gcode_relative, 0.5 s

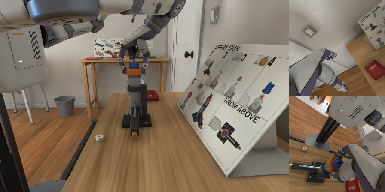R 490 -57 188, 0 0 -100, -95 30 0, 46, tips 15 16 125, 24 77 126, 6 77 126, -10 43 56, -22 42 51. L 537 322 378, 0 0 -100, -100 0 0, 96, tips 15 12 123, 21 -106 124, 4 -106 125, -13 -107 122, -28 -104 102. Camera 505 -605 276, 3 95 -31, 100 -3 -1

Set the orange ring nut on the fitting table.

T1 G91 G1 X0.0 Y0.1 Z4.3 A0.0 B0.4 C0.8 S30.4
T2 G91 G1 X0.0 Y0.1 Z0.0
